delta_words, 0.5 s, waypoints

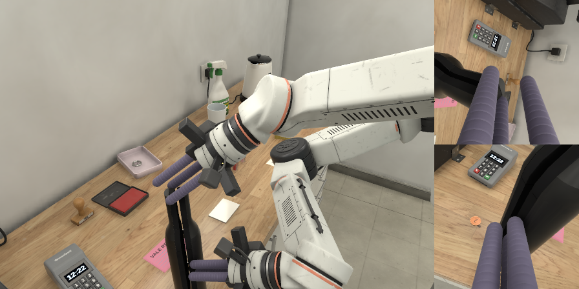R -39 546 418, -82 45 34, -22 -82 53, 9. L -87 369 457, -75 66 0, -66 -75 -7, 29. Camera 680, 0 52 86, 100 0 0

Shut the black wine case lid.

R left 10 down 2 near 1 tipnear 1 cw 4 close 9 L left 1 down 14 tipaway 0 close 11
